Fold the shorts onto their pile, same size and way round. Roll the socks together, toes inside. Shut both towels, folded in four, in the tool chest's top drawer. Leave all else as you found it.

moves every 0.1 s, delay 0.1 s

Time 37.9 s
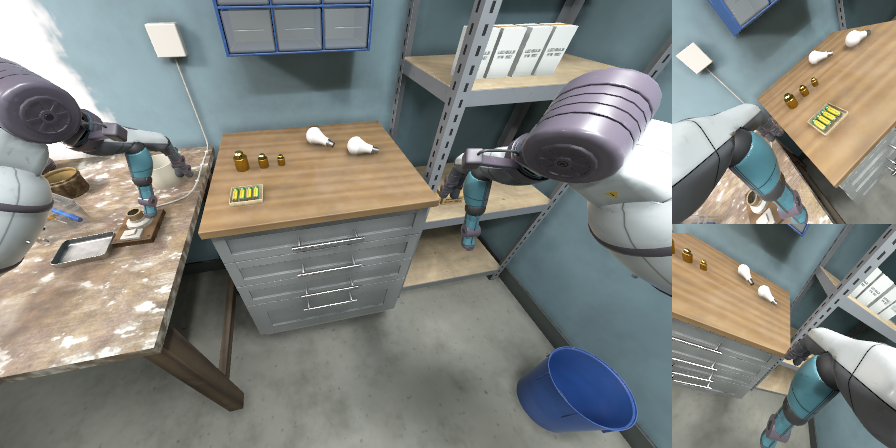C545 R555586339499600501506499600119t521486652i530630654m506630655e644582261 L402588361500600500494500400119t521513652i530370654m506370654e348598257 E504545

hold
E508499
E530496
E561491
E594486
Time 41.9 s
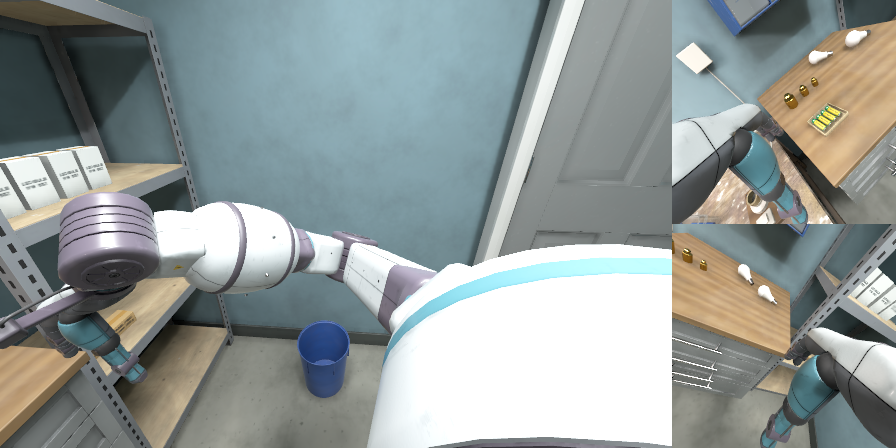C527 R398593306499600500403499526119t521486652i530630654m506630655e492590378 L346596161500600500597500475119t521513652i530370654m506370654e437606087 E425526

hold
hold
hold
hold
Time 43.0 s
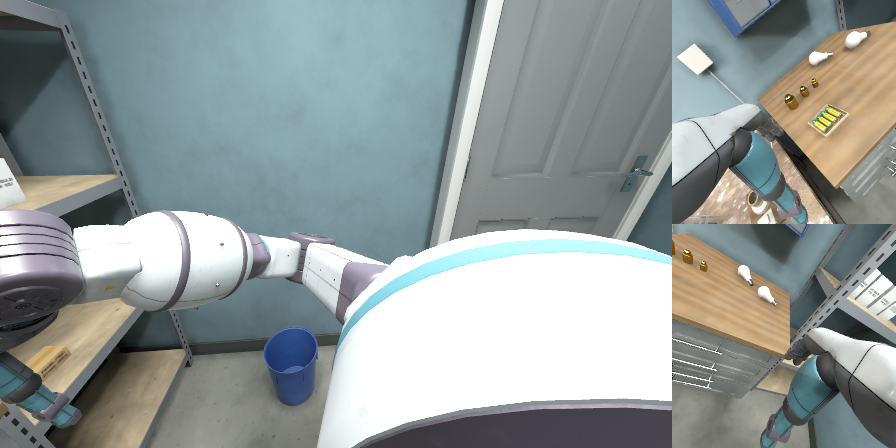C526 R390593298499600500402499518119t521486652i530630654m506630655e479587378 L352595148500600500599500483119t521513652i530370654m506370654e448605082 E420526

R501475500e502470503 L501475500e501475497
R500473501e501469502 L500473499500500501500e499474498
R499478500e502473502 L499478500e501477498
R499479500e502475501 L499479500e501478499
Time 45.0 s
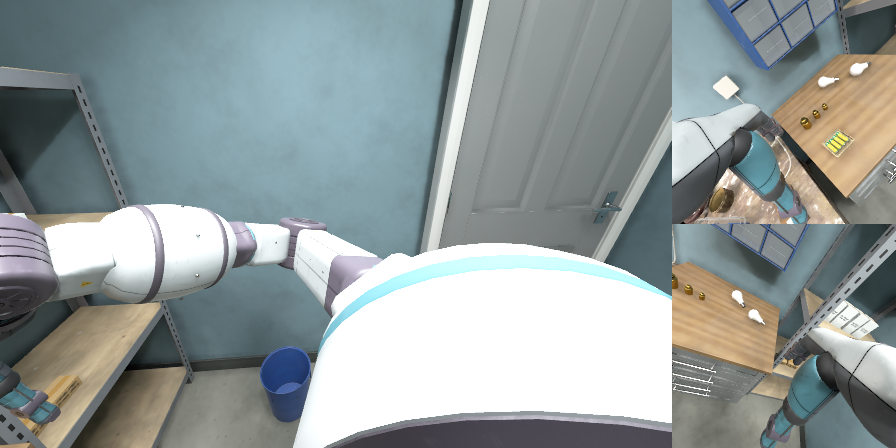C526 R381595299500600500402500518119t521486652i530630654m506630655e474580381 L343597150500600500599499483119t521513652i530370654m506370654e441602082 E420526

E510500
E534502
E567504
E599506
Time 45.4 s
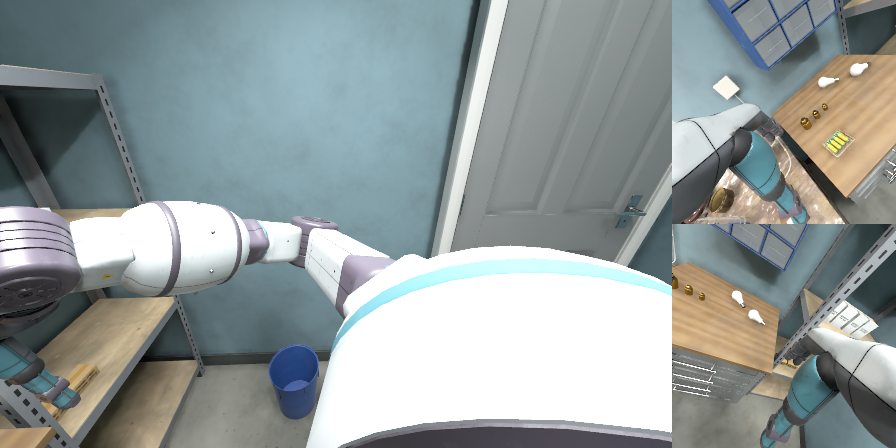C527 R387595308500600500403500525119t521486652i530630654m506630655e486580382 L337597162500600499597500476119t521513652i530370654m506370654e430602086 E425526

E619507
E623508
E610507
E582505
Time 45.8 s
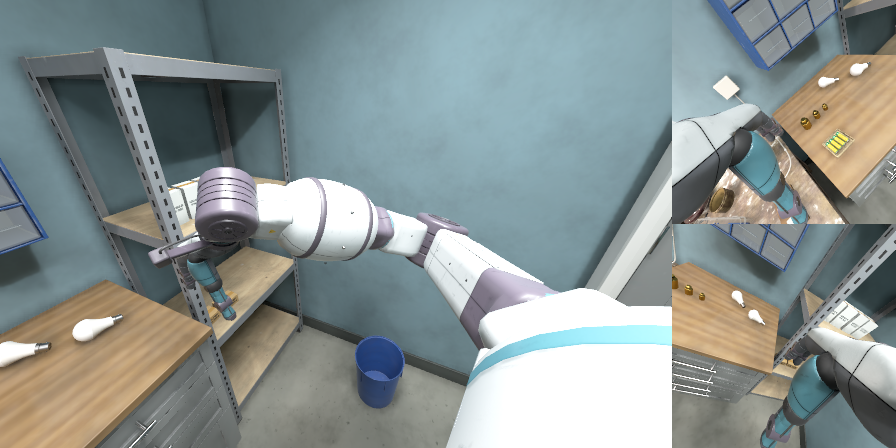C528 R439594349499600500427500568119t521486652i530630654m506630655e561580368 L326596244500600499574500433119t521513652i530370654m506370654e372601134 E453528

hold
hold
hold
hold
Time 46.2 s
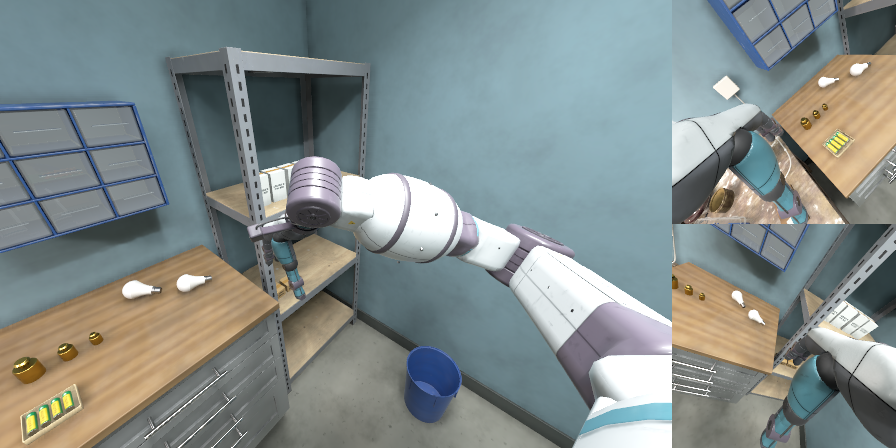C529 R467594359499600500443500582119t521486652i530630654m506630655e590579351 L334596281500600499558500418119t521513652i530370654m506370654e355601162 E465529

hold
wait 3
B500500496
B499500491
B499500486
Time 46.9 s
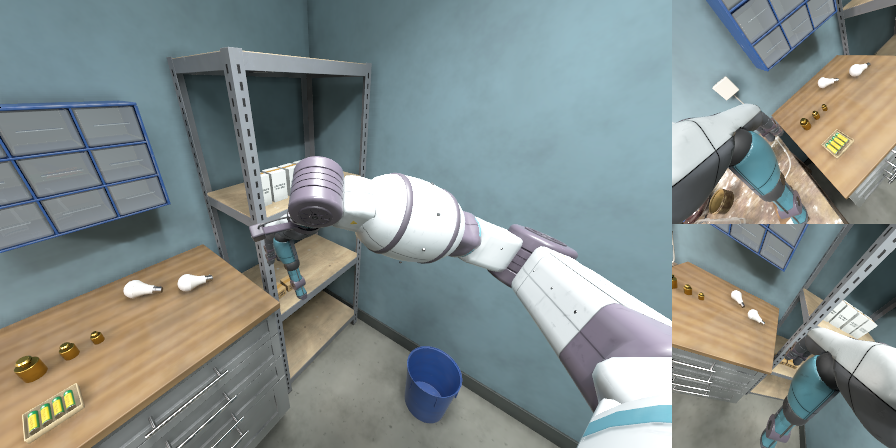C529 R468593359499600500443500582119t521486652i530630654m506630655e590579351 L334596281500600500557500418119t521513652i530370654m506370654e355601162 E466529

B499500481
B499500475
B498500470
B497500466
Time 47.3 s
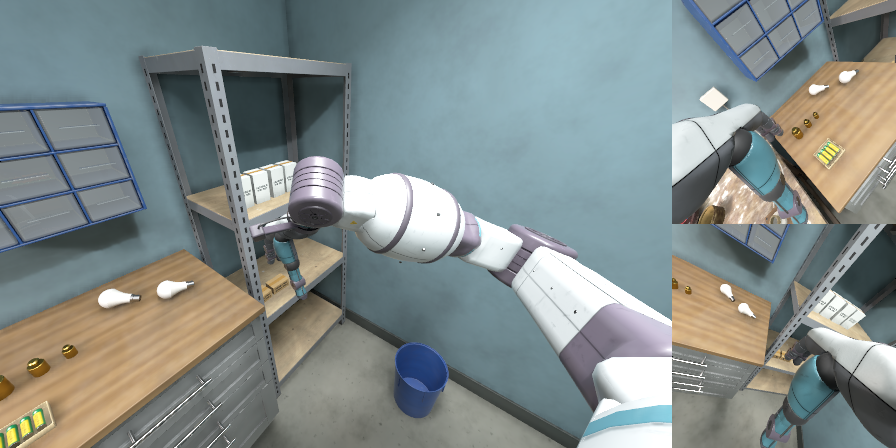C529 R468593359499600500443500582119t521486652i530630654m506630655e589579351 L334596281500600499557500418119t521513652i530370654m506370654e356601161 E466529

B497500461
B497500456
B497500452
B497500448
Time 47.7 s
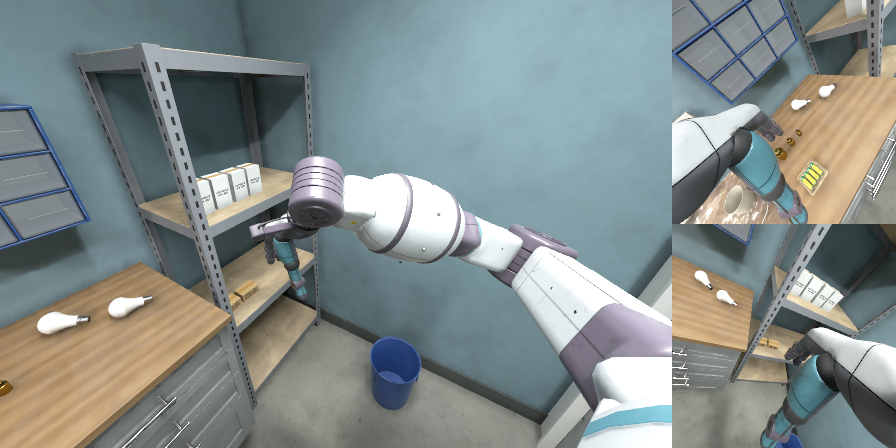C529 R468593359499600500443500582119t521486652i530630654m506630655e588579352 L334596281500600499557500418119t521513652i530370654m506370654e356601160 E466529

B497500444
B496501439
B495501436
B495500433
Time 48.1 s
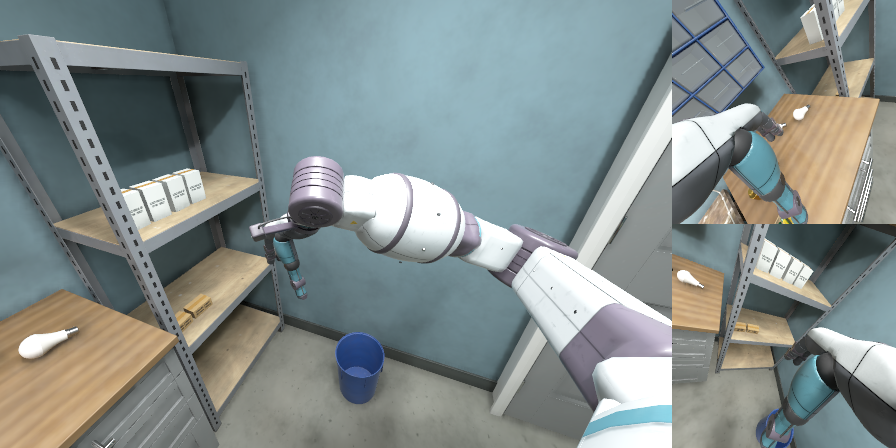C529 R468594359499600500443500582119t521486652i530630654m506630655e591579350 L334596281500600499557499418119t521513652i530370654m506370654e355601163 E466529

B496500430
B496500426
B495500424
B495500422
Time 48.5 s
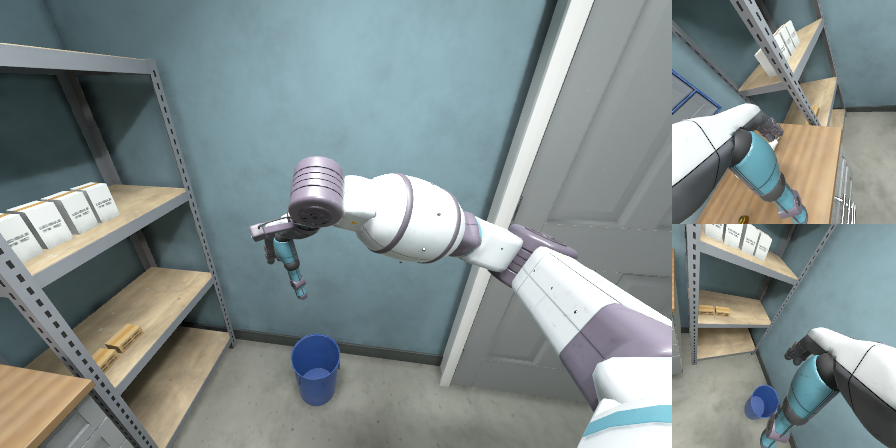C529 R468594359499600500443500582119t521486652i530630654m506630655e586579353 L334596281500600499557499418119t521513652i530370654m506370654e356601158 E466529

B495501420
B494501417
B494500416
B495500415
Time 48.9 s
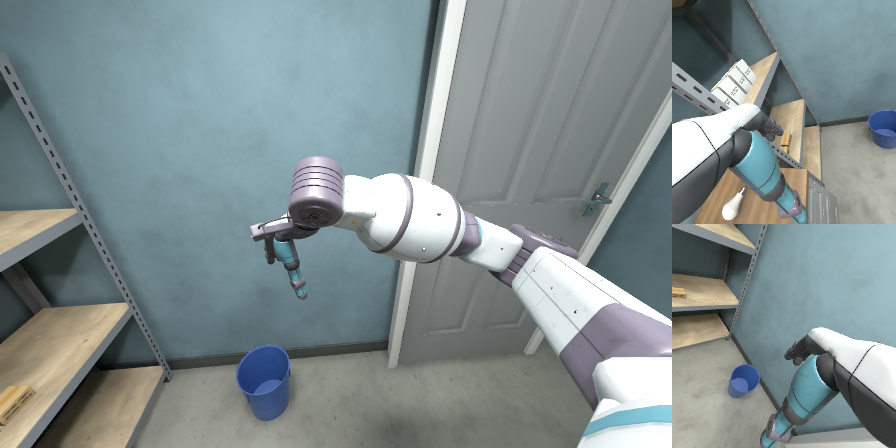C529 R468594359499600500443500582119t521486652i530630654m506630655e586579353 L334596281500600499557499418119t521513652i530370654m506370654e356601158 E466529

B495501415
B494501414
B494500414
B494500414
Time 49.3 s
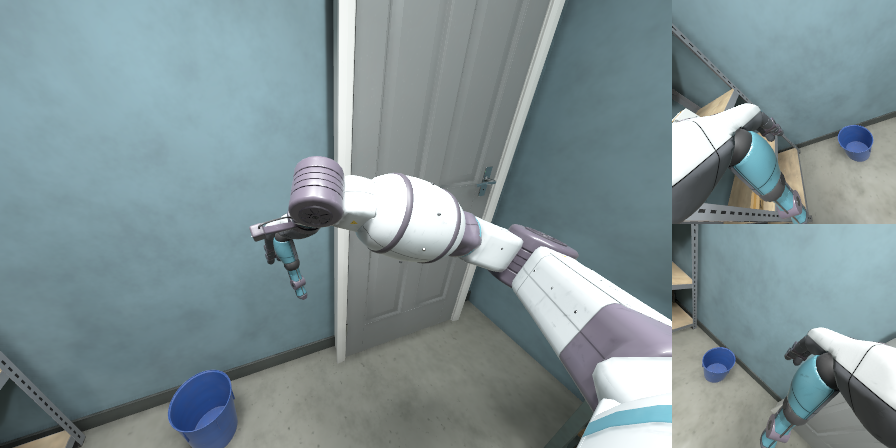C529 R468594359499600500443500582119t521486652i530630654m506630655e586579353 L334596281500600499557499418119t521513652i530370654m506370654e356601158 E466529

B495501414
B495501415
B495500417
B494500418
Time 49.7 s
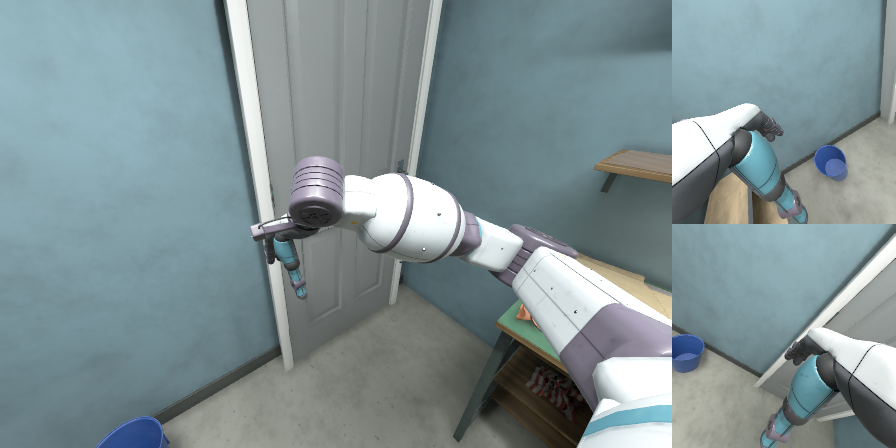C529 R468594359499600500443500582119t521486652i530630654m506630655e586579353 L334596281500600499557499418119t521513652i530370654m506370654e356601158 E466529

B494500419
B495500421
B495501424
B495501427
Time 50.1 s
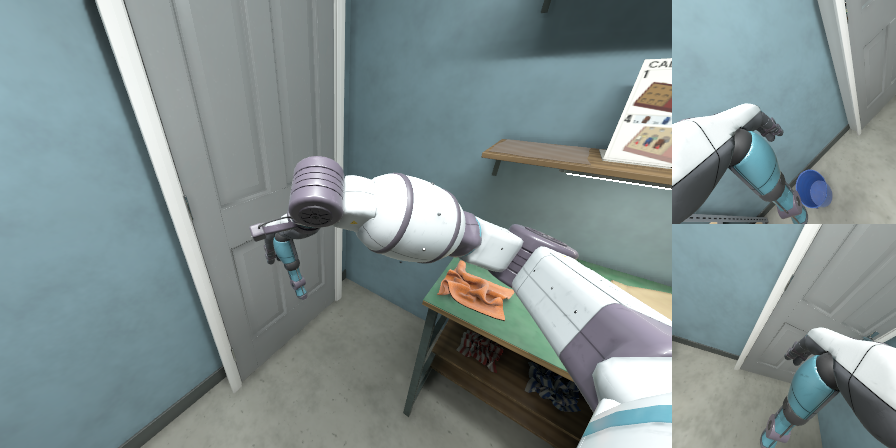C529 R467593359499600500443500582119t521486652i530630654m506630655e586579353 L334596281500600499557499418119t521513652i530370654m506370654e356601159 E466529

B496500429
B496500432
B496500436
B496500440
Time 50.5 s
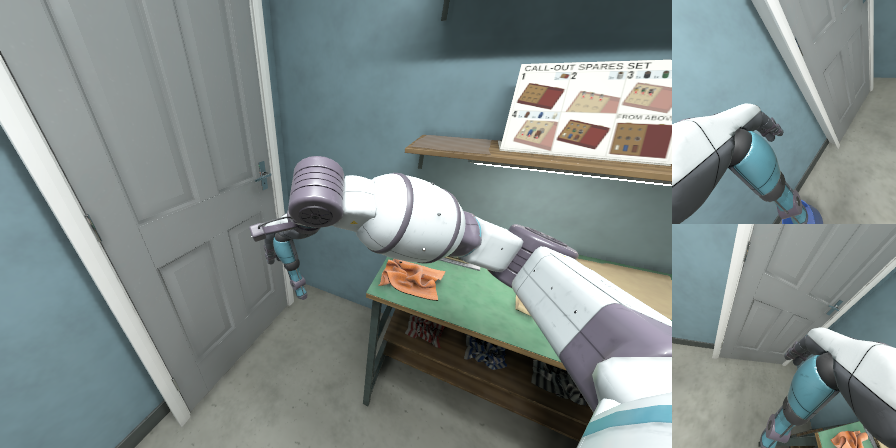C529 R468594359499600500443500582119t521486652i530630654m506630655e591579350 L334596281500600499557499418119t521513652i530370654m506370654e355601163 E466529

B496500443
B496501447
B497501451
B497500456
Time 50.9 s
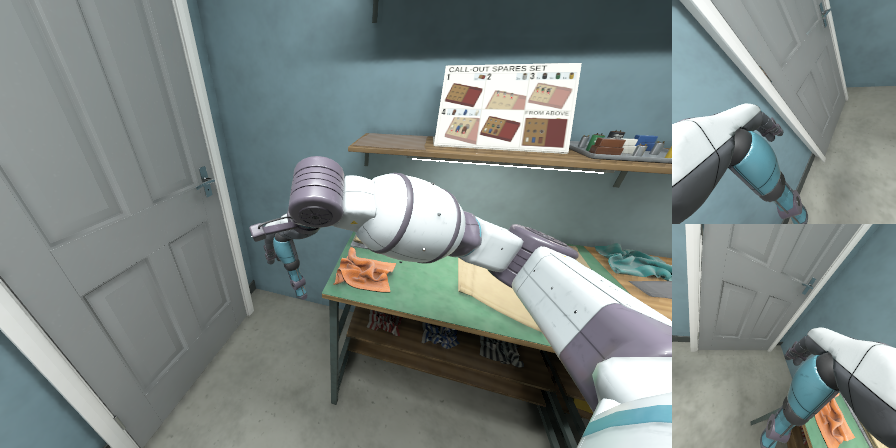C529 R468593359499600500443500582119t521486652i530630654m506630655e591579350 L334596281500600499557499418119t521513652i530370654m506370654e355601163 E466529

B498500461
B498500466
B498500470
B498500475
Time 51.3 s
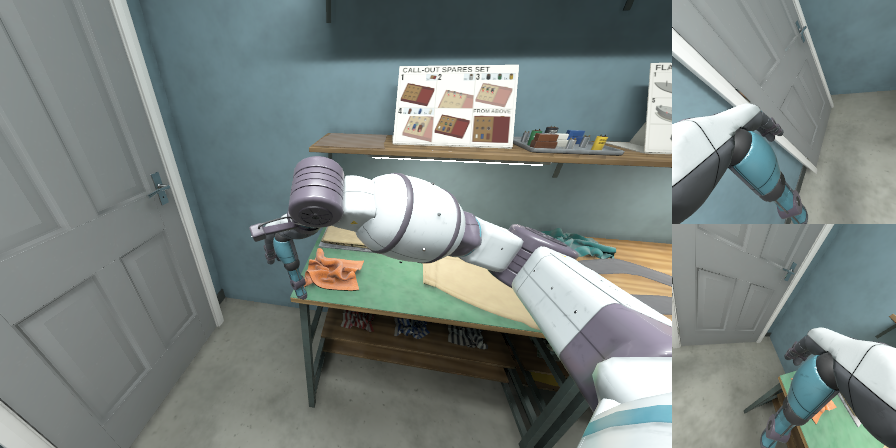C529 R468594359499600500443500582119t521486652i530630654m506630655e589579351 L334596281500600499557499418119t521513652i530370654m506370654e355601161 E466529

B499500480
B499500485
B499500491
B500500496
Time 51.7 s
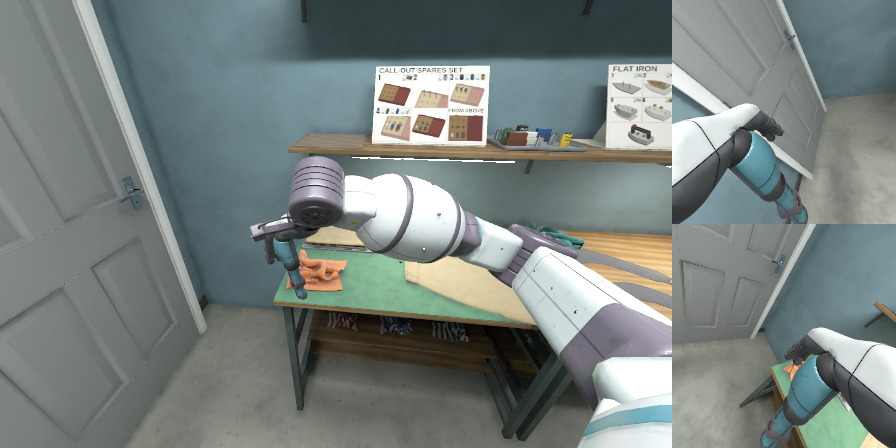C529 R468594359499600500443500582119t521486652i530630654m506630655e590579351 L334596281500600499557499418119t521513652i530370654m506370654e355601162 E466529

hold
hold
hold
hold
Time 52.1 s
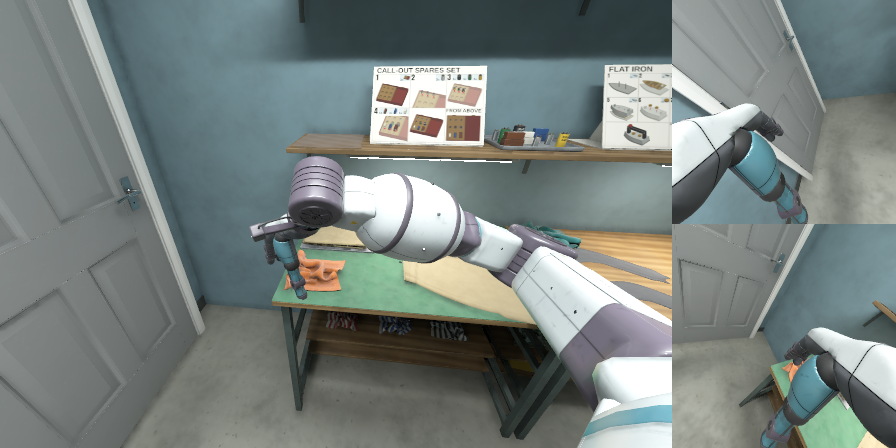C529 R468594359499600500443500582119t521486652i530630654m506630655e591579350 L334596281500600499557500418119t521513652i530370654m506370654e355601163 E466529

hold
B500499499
B500496497
B500493493
B500490490
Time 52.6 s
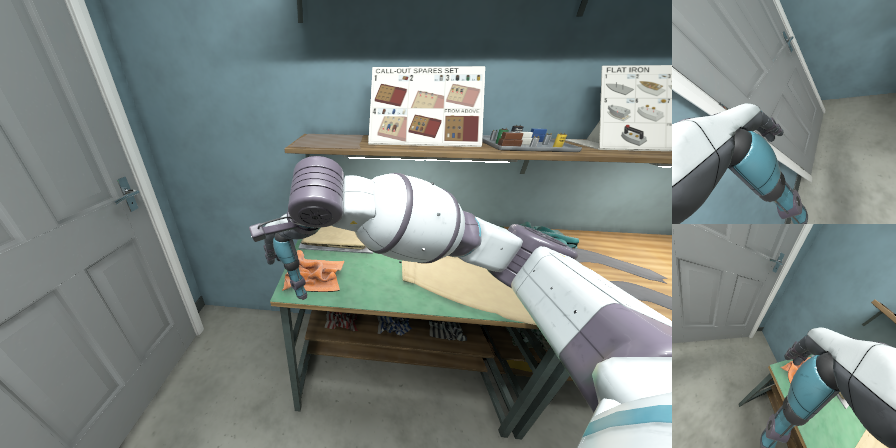C529 R468593359500600500443500582119t521486652i530630654m506630655e591579351 L334596281500600500557500418119t521513652i530370654m506370654e355601163 E466529

B500487487
B500484484
B500481482
B500478479
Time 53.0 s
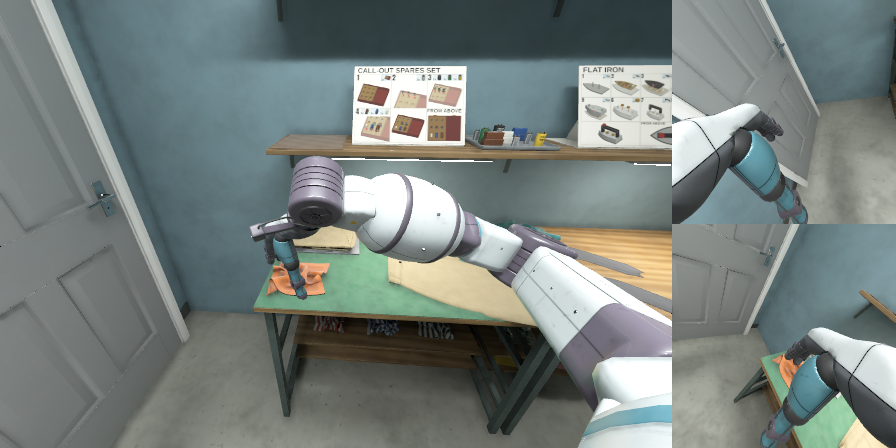C529 R468593359500600500443500582119t521486652i530630654m506630655e589579350 L334596281500600500557500418119t521513652i530370654m506370654e355601161 E466529

B500475477
B500473474
B500471472
B499469470
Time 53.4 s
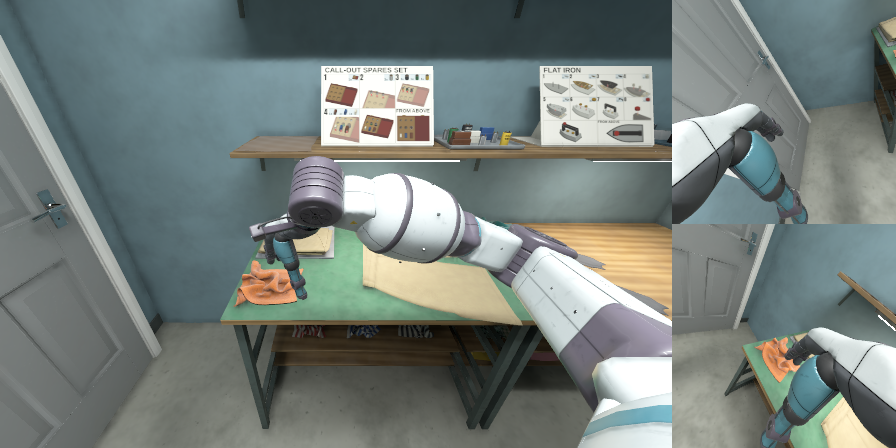C529 R468593359499600500443500582119t521486652i530630654m506630655e591579350 L334596281500600499557499418119t521513652i530370654m506370654e355601163 E466529

B499467468
B499466466
B499464465
B499463464
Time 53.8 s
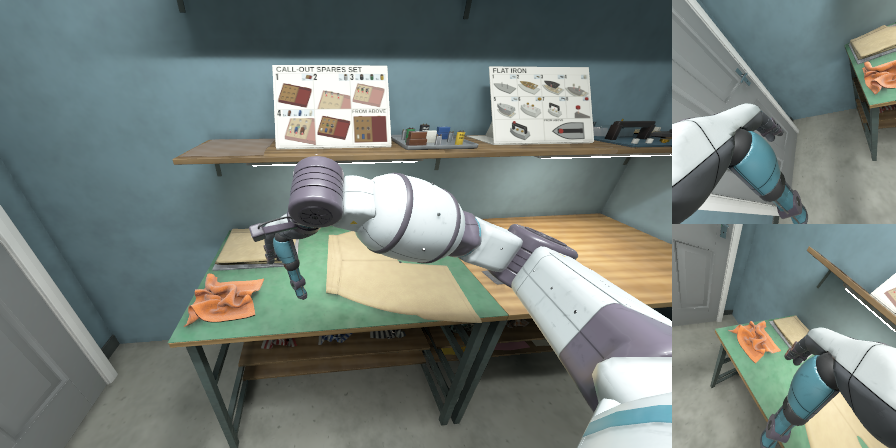C529 R468593359499600500443500582119t521486652i530630654m506630655e587579350 L334596281500600499557499418119t521513652i530370654m506370654e354601160 E466529

B500462464
B500461463
B499461462
B499461462
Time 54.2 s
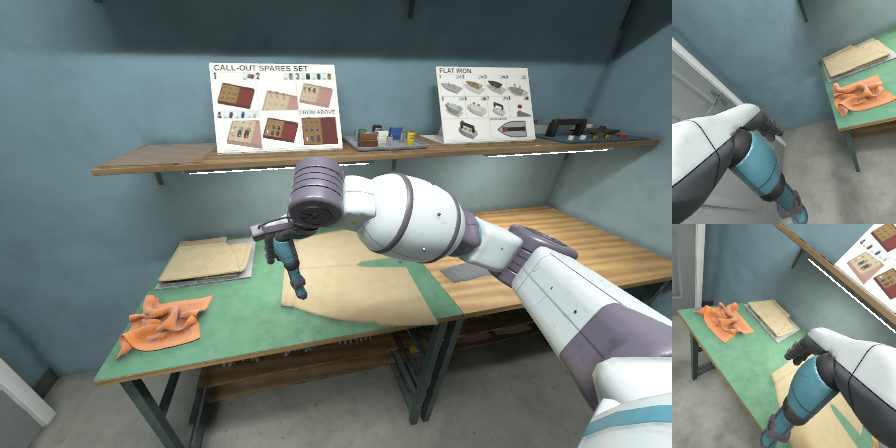C529 R468594359499600500443500582119t521486652i530630654m506630655e587579350 L334596281500600499557499418119t521513652i530370654m506370654e354601159 E466529

B499461462
B499461462
B499461463
B499462464
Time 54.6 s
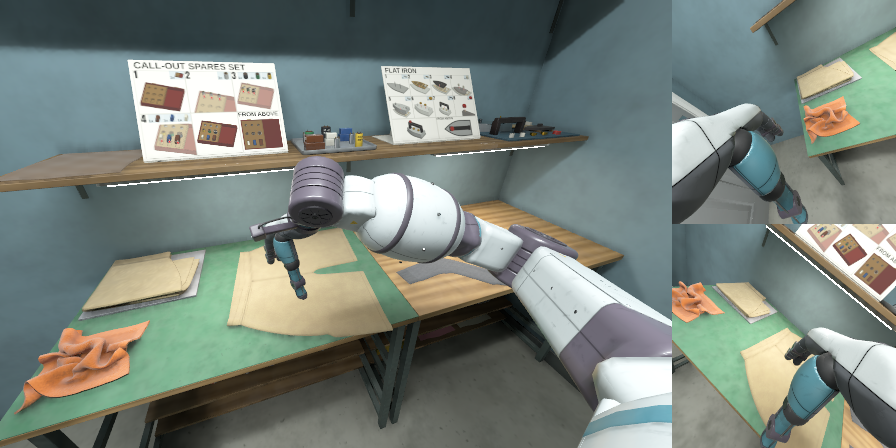C529 R468593359499600500443500582119t521486652i530630654m506630655e587579350 L334596281500600499557499418119t521513652i530370654m506370654e354601160 E466529

B499464465
B499465466
B500467467
B500468469
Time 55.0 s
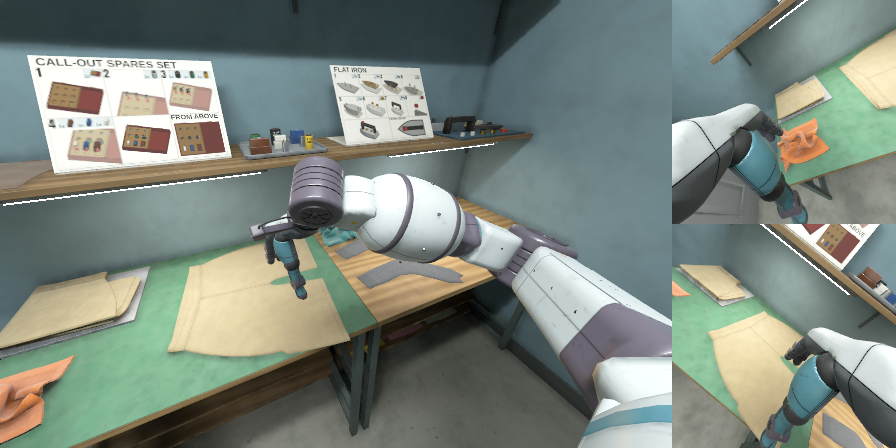C529 R468593359499600500443500582119t521486652i530630654m506630655e588579350 L334596281500600499557499418119t521513652i530370654m506370654e354601160 E466529

B500470471
B499472474
B499475476
B500478478
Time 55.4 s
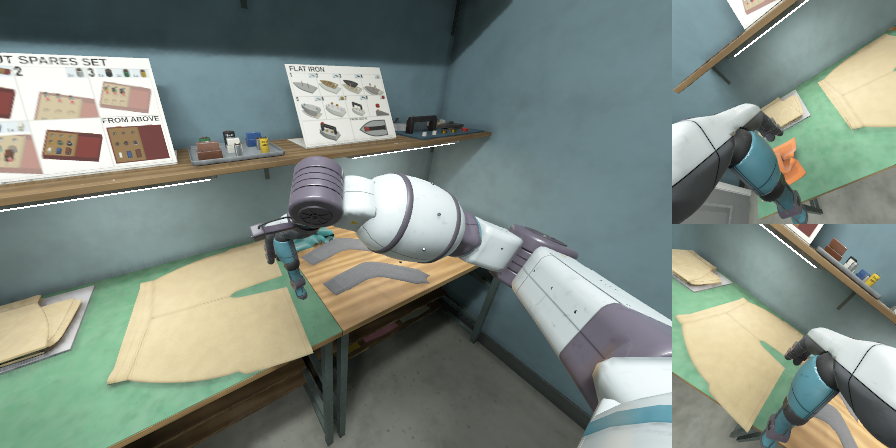C529 R467594359499600500443500582119t521486652i530630654m506630655e591579350 L334596281500600499557499418119t521513652i530370654m506370654e355601163 E466529

B500480480
B500483483
B500486486
B500489489
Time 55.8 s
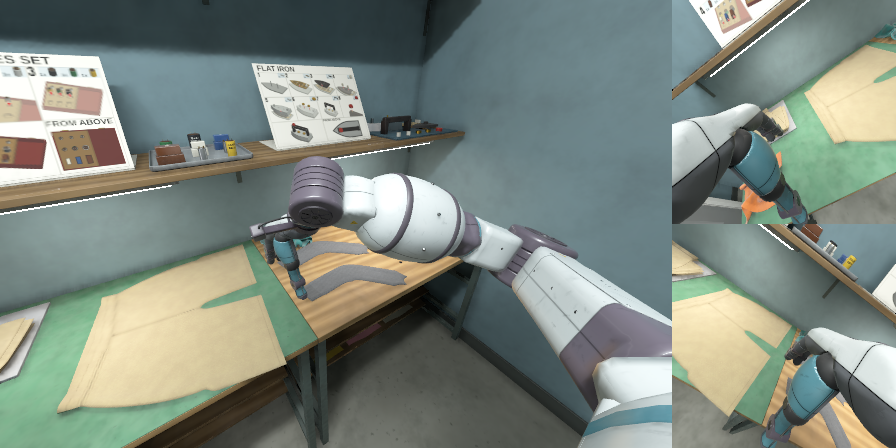C529 R467594359499600500443500582119t521486652i530630654m506630655e589579350 L334596281500600499557499418119t521513652i530370654m506370654e354601161 E466529

B500492492
B500495495
hold
hold
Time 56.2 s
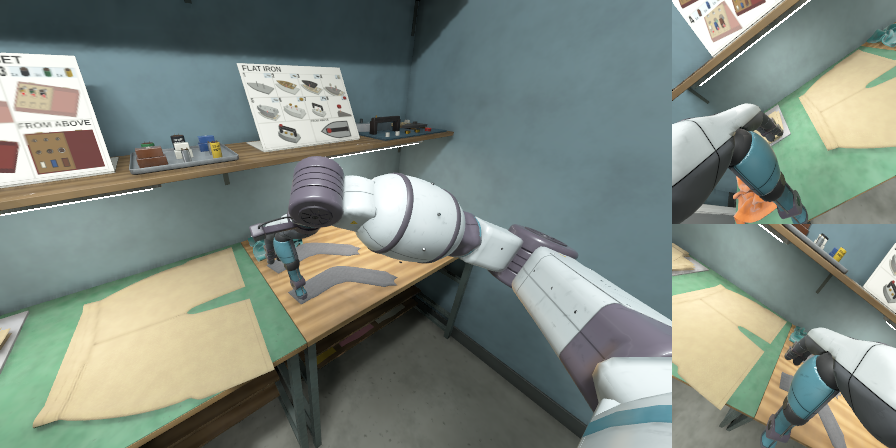C529 R467593359499600500443500582119t521486652i530630654m506630655e591579350 L334596281500600499557500418119t521513652i530370654m506370654e355601163 E466529

hold
E509502
E532508
E565516
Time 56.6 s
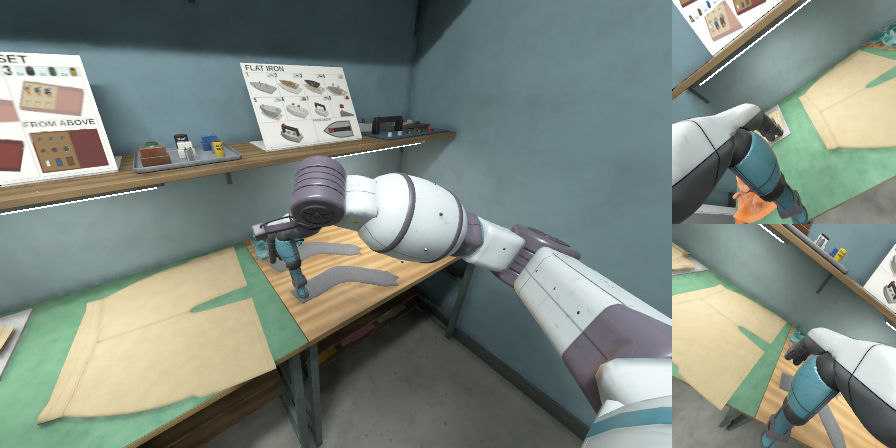C529 R470593359499600500445500584119t521486652i530630654m506630655e593579349 L335596284500600499556500417119t521513652i530370654m506370654e354601166 E467529

E594524
E607527
E600525
E574518
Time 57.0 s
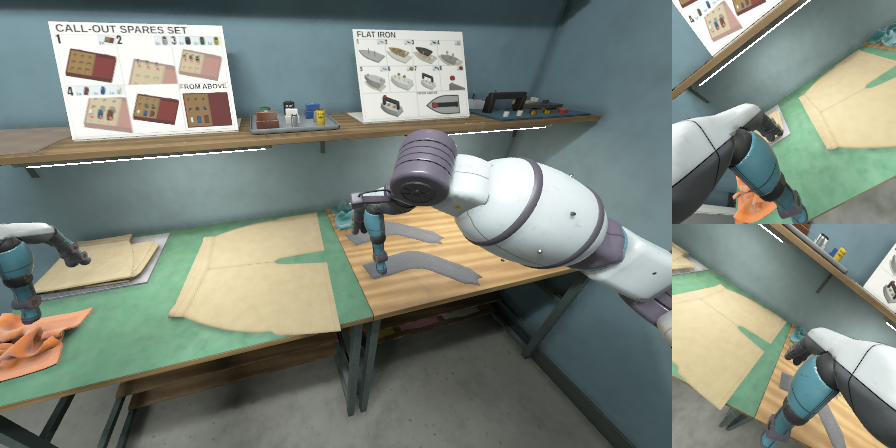C535 R522591359499600500480500598119t521486652i530630654m506630655e632577303 L369594340500600500521500402119t521513652i530370654m506370654e342599223 E489534

hold
hold
hold
hold
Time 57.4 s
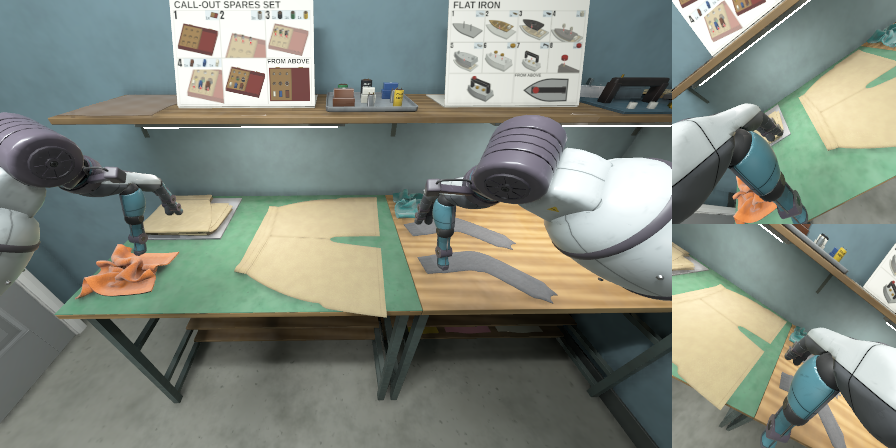C538 R547590352499600500500500600119t521486652i530630654m506630655e645576276 L393592363500600500501500400119t521513652i530370654m506370654e344597254 E500537

hold
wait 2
R500507511t500503501i500497501m500497500 L508506507t500497501i500503501m500503500
R499514522500501500500t500506501i500493501m500493500 L515513514500501500500t500494501i500507501m500507500
R498518528t500510501i500490501m500490500 L518516518t500490501i500510501m500510500
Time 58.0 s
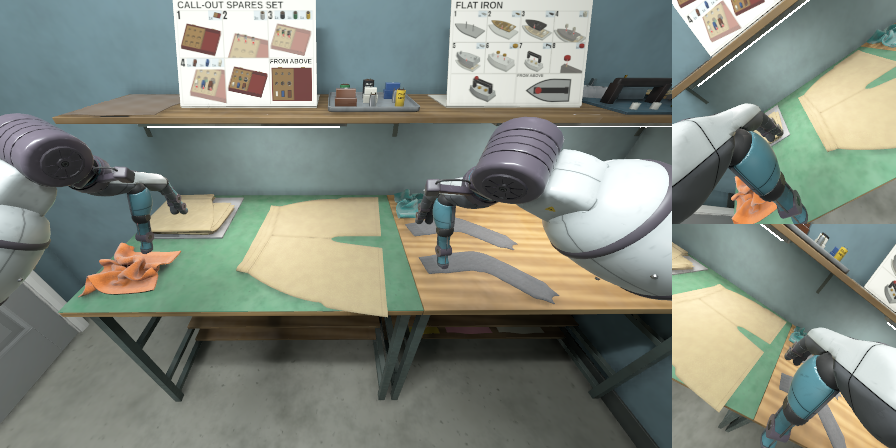C537 R548593357500600500501500600118t521489653i530626655m506627654e643577277 L397595367500600500500500400117t522511653i530374655m506373654e347599258 E500537

R498517528500501500500t500511501i500490500m500489500 L517515519500501500500t500489501i500510500m500511500
R499516526t500511500i500490500m500489500 L518515517t500489500i500510500m500511500
R499515525501501500500t500511500i500490500m500489500 L517514516501501500500t500489500i500510500m500511500
R499515526t500510500i500489500m500489500 L517514516501502500500t500490500i500511500m500511500
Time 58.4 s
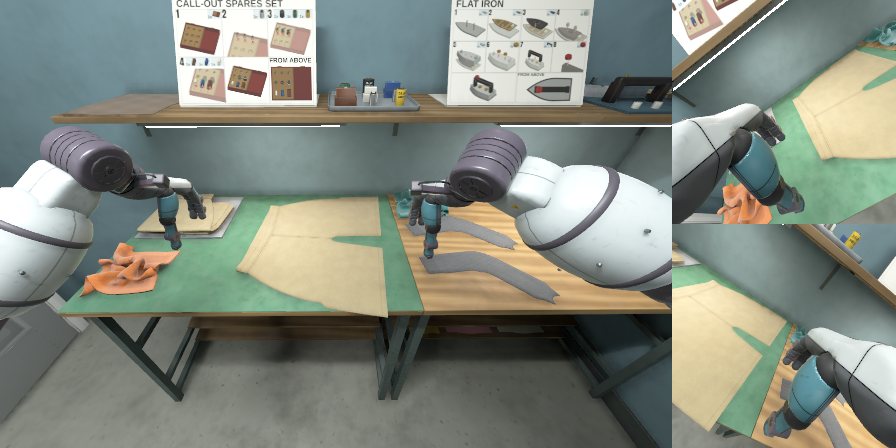C538 R547599367500600500502500600093t522501654i530614655m506615654e640580280 L404601373500600499499499400093t522499654i530386655m506385654e351602262 E500537

R498517526501501500500t500510500i500490500m500489500 L518515517t500490500i500510500m500511500
R499517527t500511500i500489500m500489500 L517515517500501500500t500489500i500511500m500511500
R499516527500501500500t500510500i500489500m500489500 L517515517t500490500i500511500m500511500
R499516526500502500500t500509500i500490500m500494500 L518515516501501500500t500491500i500510500m500506500
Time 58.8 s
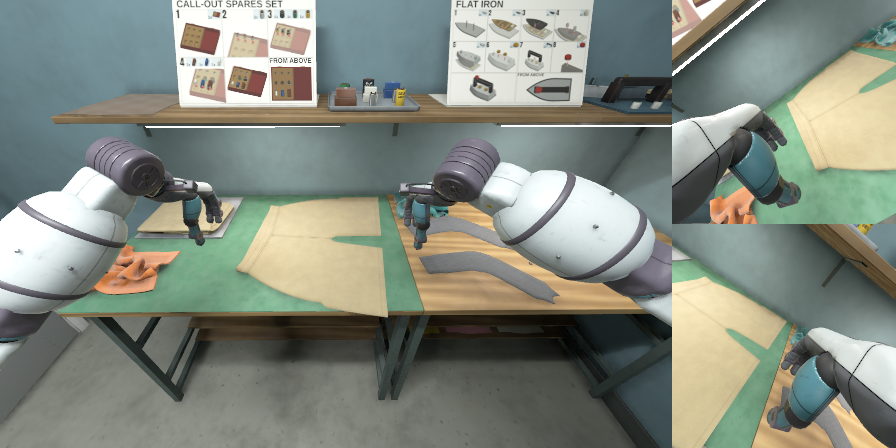C538 R547606379500600500503500600067t522514653i530601655m506602655e635583284 L411607380499600499497499400067t522486654i530399655m506398654e357606268 E500537

R499516526t500507500i500496500m500495500 L517515516501501500500t500493500i500504500m500505500
R498516526501501500500t500502500i500497500m500496500 L517515516t500498500i500503500m500504500
R499515526t500502500 L517514517500501500500t500498500
R499516526501501500500i500497500m500499500 L518515517500502500500i500503500m500501500
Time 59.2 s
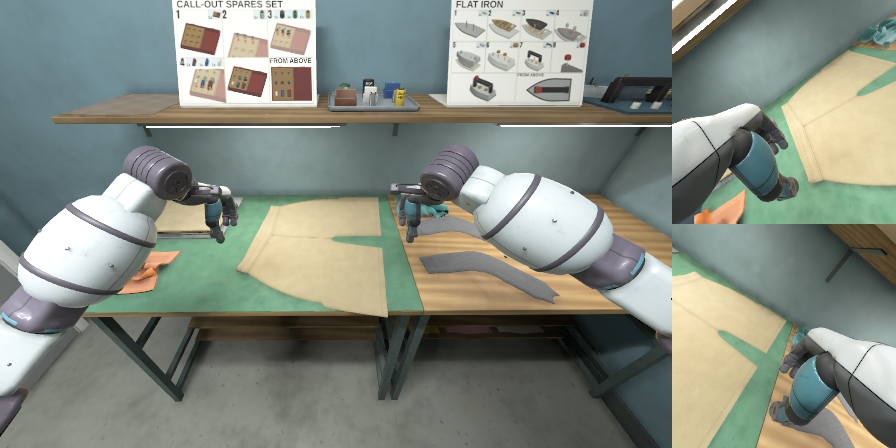C538 R546613390500600499505501600053t522521654i530594655m506595655e630586289 L419614388500600499496499400053t522479654i530406655m506406654e364609274 E500537

R499516526t500508499i500494499m500498499 L517515517501502500500t500492499i500506499m500502499
R498516526501501500500t500500499i500500499m500499500 L518515516t500499500i500501500m500501500
R499515526t499500500i500502500 L517514516i500498500
R498516526501501500500t500497500 L517514517501501500500
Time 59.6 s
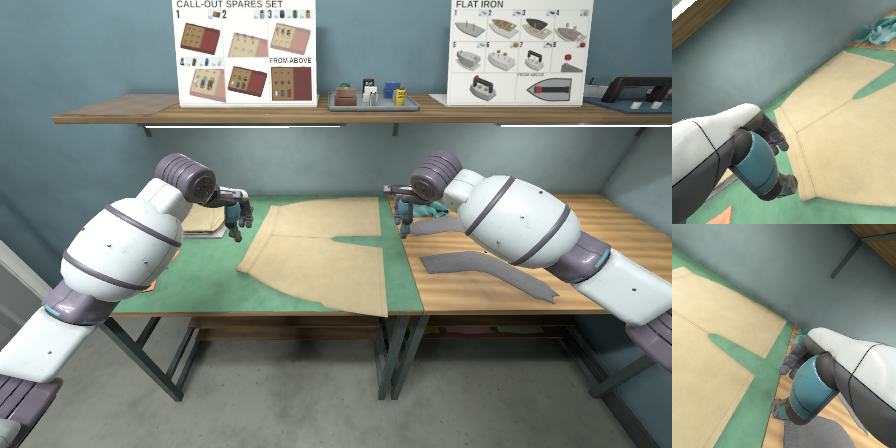C538 R545620402500600499507501600047t522524653i530591654m506593654e624588293 L427620395499600499494499400046t522475653i530410655m506407654e371612279 E500537

R499516526 L518515517m500499500
R499516526501501500500e483507510 L517515517500501500500
R499515527501501500500e482507511 L517515516
R498516526 L517514516501501500500
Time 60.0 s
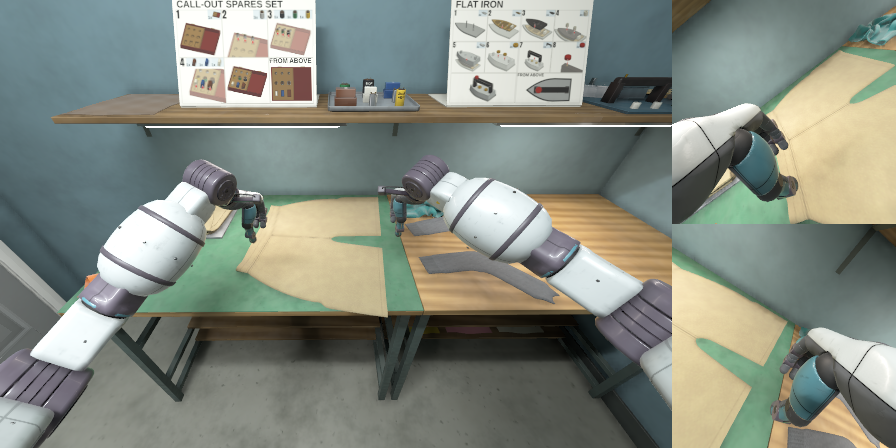C538 R545627413500600499508501600050t521523653i530593655m506593654e617590298 L434627402499600499492499400050t522477654i530407655m506406654e378614284 E500537

R498514524501501500500 L517514515
R499508515 L510508509501501500500
L503502503
hold
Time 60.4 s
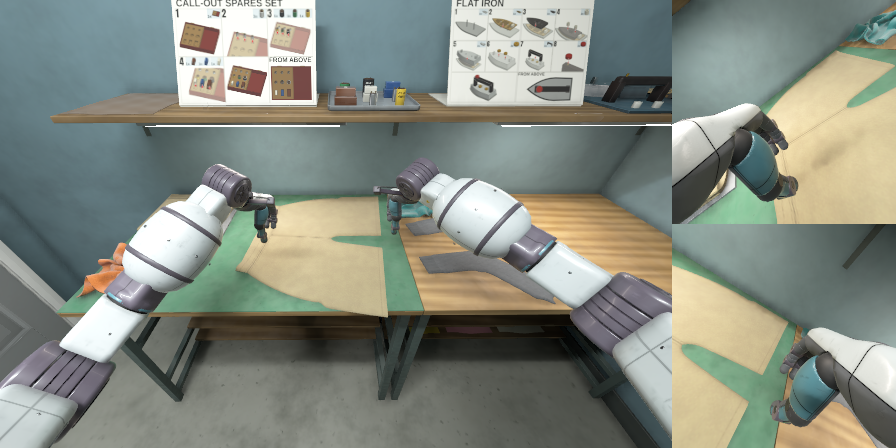C538 R544632421500600499509501600050t521522653i530593655m506593654e610591302 L439632407499600500491500400051t522477654i530407655m506406654e384615287 E500537

hold
hold
hold
R501501501 L500501501
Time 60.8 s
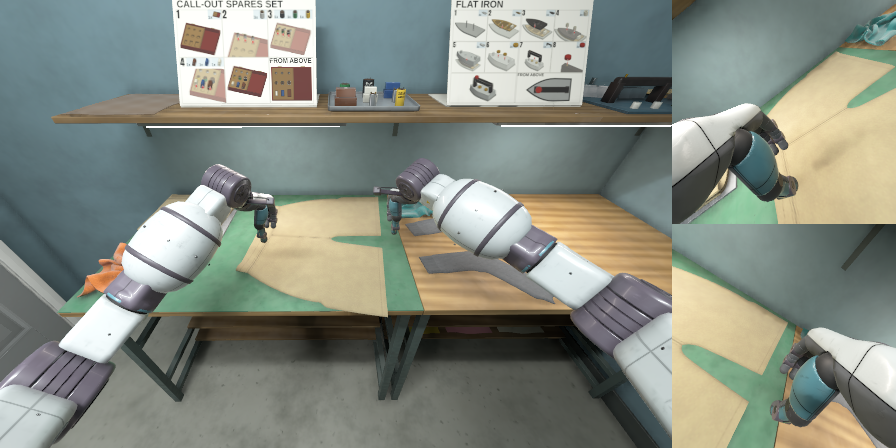C538 R544631422500600500509500600050t521522653i530593655m506593654e610591302 L439631407499600500491500400051t522477654i530407655m506406654e384615288 E500537

hold
hold
R500500500 L500500500
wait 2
R493509510 L491509510
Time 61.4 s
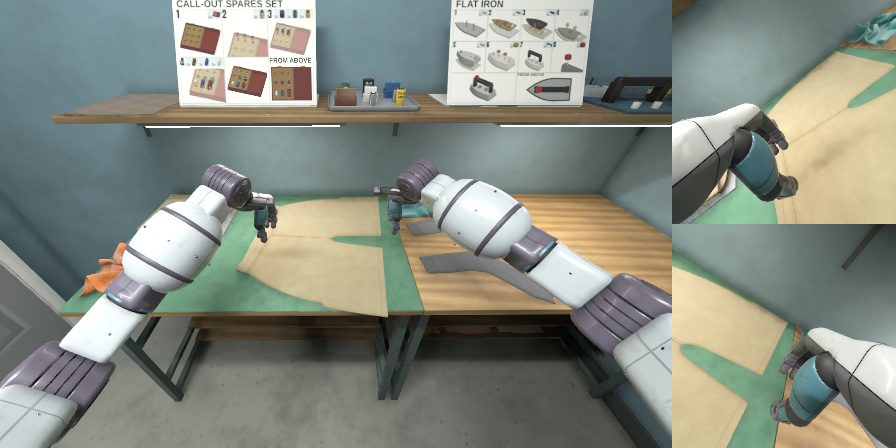C538 R545632422500600500509500600050t521522653i530593655m506593654e610591302 L439632408499600500491500400051t522477654i530407655m506406654e384615288 E500537

R485517519 L481517520
R481521524 L476521524
R483520522 L478519523500500499500
R490512513 L487511513
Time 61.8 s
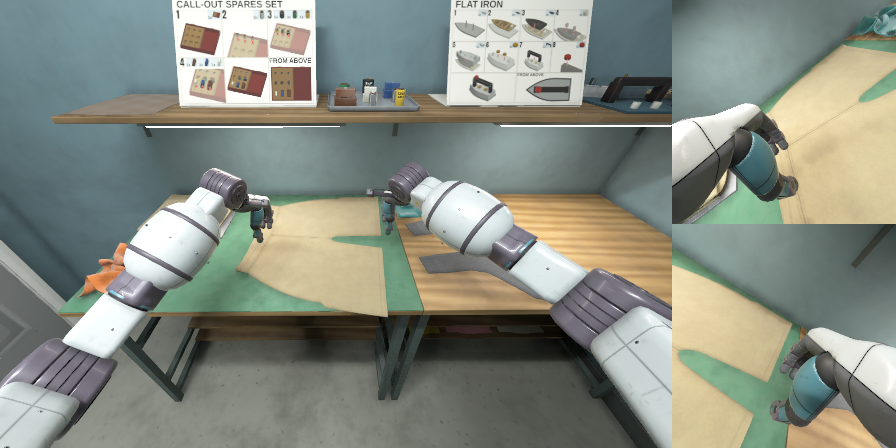C538 R540637428499600500509500600050t521522653i530593655m506593654e603592306 L433637414499600500491500400051t522477654i530407655m506406654e385615289 E500537

L497503503
L501499499
hold
hold
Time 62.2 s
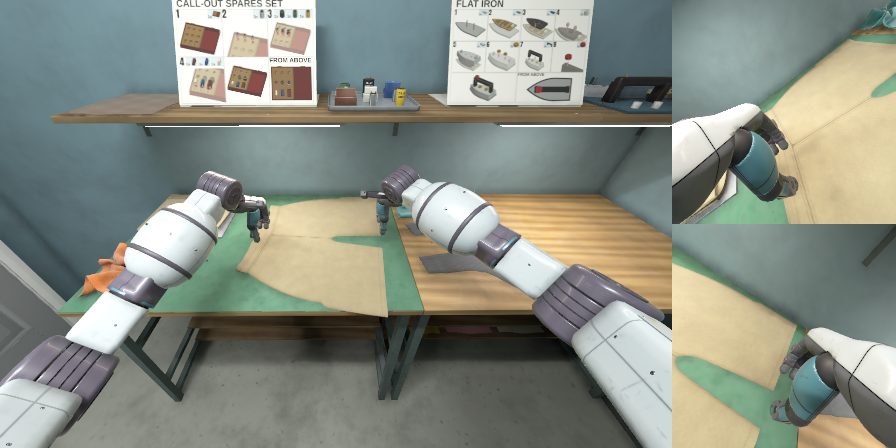C538 R537640432500600500509500600050t521522653i530593655m506593654e598593309 L429640418500600500491500400051t522477654i530407655m506406654e385614290 E500537

hold
R499500501
R499500500 L500500500
hold
